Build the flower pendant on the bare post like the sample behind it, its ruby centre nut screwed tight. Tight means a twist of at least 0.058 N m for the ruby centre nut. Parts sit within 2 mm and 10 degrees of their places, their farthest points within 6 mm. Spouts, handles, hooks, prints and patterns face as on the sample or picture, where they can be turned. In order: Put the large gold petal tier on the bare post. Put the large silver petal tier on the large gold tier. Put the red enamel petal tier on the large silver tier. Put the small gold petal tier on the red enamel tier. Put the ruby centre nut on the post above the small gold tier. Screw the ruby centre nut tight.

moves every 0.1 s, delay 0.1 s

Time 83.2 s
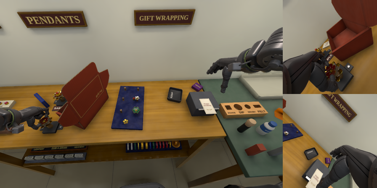C549 R569575333500600500490500600081t513490603i518589604m503590605r489590602l476588586e626542259 L390623316501600500484500401017t514481590i514440591m505463558r491466551l482466546e371554225

hold
hold
L500500500
hold
hold
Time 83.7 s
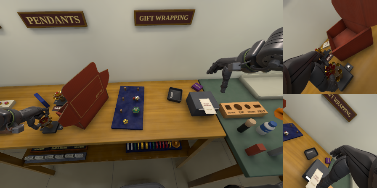C549 R569575333500600500490500600081t513490603i518589604m503590605r489590602l476588586e626542260 L390623317501600500484500401017t514481589i514439591m505463558r491466551l482466546e371554225

hold
L500500499
hold
hold
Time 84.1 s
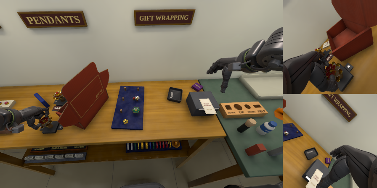C549 R569575333500600500490500600081t513490603i518589604m503590605r489590602l476588586e626542260 L390623317501600500484500401017t514481590i514440591m505463558r491466551l482466546e371554225

hold
Lt500498500i500503499
Lt500499501i500501500m500500501r500500501l501500501
Lt500502501i500498500m500500503r500500502l501501502
Lt499504500i499497500m500500504l500501503
Li499496500m500500504r500500502l500501503
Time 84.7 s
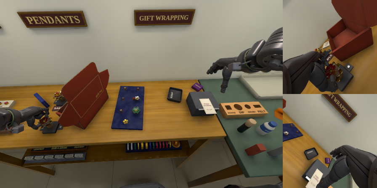C549 R569575333500600500490500600081t513490603i518589604m503590605r489590602l476588586e626542259 L390623316501600500484500401017t514481590i514440591m505463559r491466552l482466547e371554225

Lr500500502
Lt500501500i500499500
Lr500500502
hold
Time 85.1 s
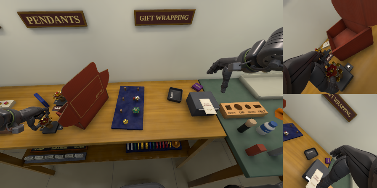C549 R569575333500600500490500600081t513490603i518589604m503590605r489590602l476588586e627542259 L390623316501600500484500401023t513485590i513436591m505463563r491466555l482467550e371554225

hold
L500497499
L500493499
L501483499
L503472499500499500500
L508459500500497500500
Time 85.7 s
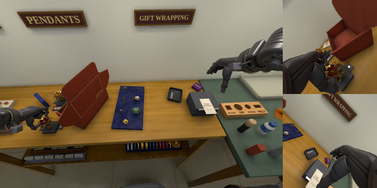C549 R569575333500600500490500600081t513490603i518589604m503590605r489590602l476588586e627542259 L390621316501600500484500401023t514485590i514436591m505463563r491466556l482467550e371554224

L514449500500495500500
L521442500500493500500
L527438501500491500500
L531437501500490500500
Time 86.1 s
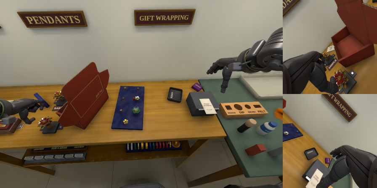C549 R569575333500600500490500600081t513490603i518589604m503590605r489590602l476588586e627542259 L393607317501600500489500401023t513485590i514436591m505463563r491466556l482467550e371554222

L534436501500489500500
L536437501500488500500
L538438501500487500500
L543442501500486500500
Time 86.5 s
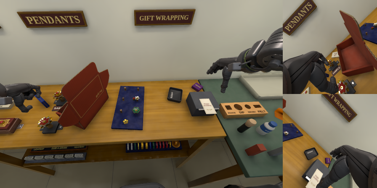C549 R569575333500600500490500600081t513490603i518589604m503590605r489590602l476588586e627542259 L404587317501600500501500400023t513485590i514436591m505463563r491466556l482467550e371551226

L549447502500486500500e506464546
L557456503500486500500e512448549
L562465503500485500500e521431548
L565475502500484500500e532423548
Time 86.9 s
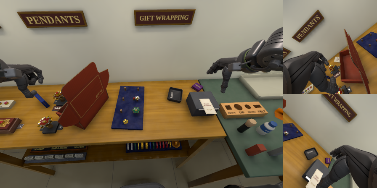C549 R569575333500600500490500600081t513490603i518589604m503590605r489590602l476588586e627542259 L419569318501600500516500401023t513485590i514436591m505463563r491466556l482467550e372541240

L567484502500483500500e546417547
L570492502500483500500e559416545
L571497503500484500500e573417541
L571504503500484500500e585425537
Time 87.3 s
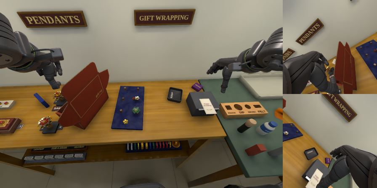C549 R569575333500600500490500600081t513490603i518589604m503590605r489590602l476588586e627542259 L440563320500600500533500406023t513485590i514436591m505463563r491466556l482467550e384515255

L569511503500484499500e592438534
L563524503500484499500e591457534
L556536502500485499500e584478538
L544550502500485499500
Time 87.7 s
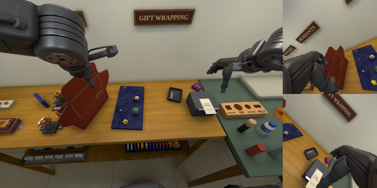C549 R569575333500600500490500600081t513490603i518589604m503590605r489590602l476588586e626542259 L462565321500600500550500413023t513485590i514436591m505463563r491466556l482467550e412493267

L533559501500486499500
L522566500501487499500e546529548
L514569500501487499500e540536546
L511571499501488499500e538541543
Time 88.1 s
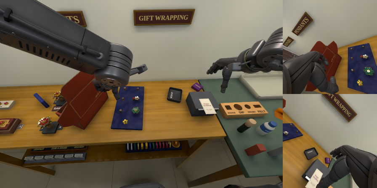C549 R568575333500600500490500600081t513490603i518589604m503590605r489590602l476588586e626542259 L475583322500600500563500422023t513485590i514436591m505463563r491466556l482467550e432495281

L509570499500489500500e537544538
L508568499500490500500e533546534
L507564499500492500500e520554533
L505555499501494499500e512551527
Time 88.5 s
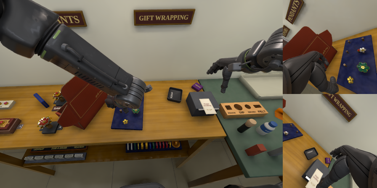C549 R568575333500600500490500600081t513490603i518589604m503590605r489590602l476588586e626542259 L478606322500600500573500431023t513485590i514436591m505463563r491466556l482467550e444508294

L503546499501495499500e504549522
L501533499e499538515
L501522498e497528510
L500511499e496518506
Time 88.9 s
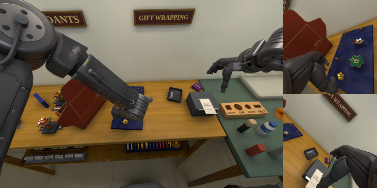C549 R568575333500600500490500600081t513490603i518589604m503590605r489590602l476588586e626542259 L480622322500600500577500436023t513485590i514436591m505463563r491466556l482467550e447524302

L500504499500500500500e497509503
L499501499e499503501
hold
hold
